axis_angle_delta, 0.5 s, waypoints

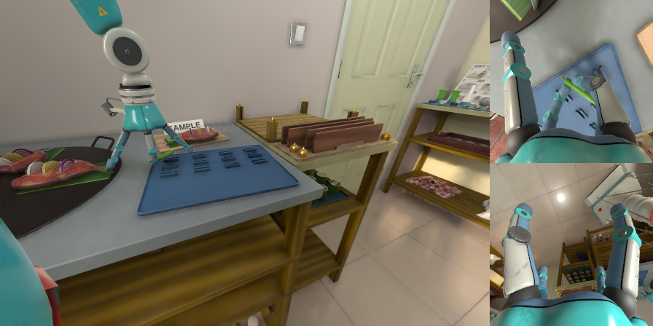R 301 -379 313, 0 0 -100, 0 100 0, 126, tips 0 -73 123, 72 0 123, 0 72 123, -72 0 123. L 305 473 38, 1 4 -100, 35 93 4, 6, tips 0 10 123, 85 0 118, 0 -10 122, -85 0 117. Base. Head 40 27. Camera 147 59 221, 68 57 -45, 64 -77 0

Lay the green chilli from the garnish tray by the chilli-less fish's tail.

right position: 0.0 0.0 0.0; rotation: 0.33 -0.94 -0.07 0.1; index: 0.0 0.0 0.0
left position: 0.1 -0.1 -0.1; rotation: 0.92 -0.37 -0.14 17.6; gripper: 0.0; thumb: 0.0 -0.9 -0.5; index: 0.1 0.0 0.0; middle: 0.0 1.1 -0.6; ring: -0.1 0.0 0.0
base: 0.0 0.0 0.0
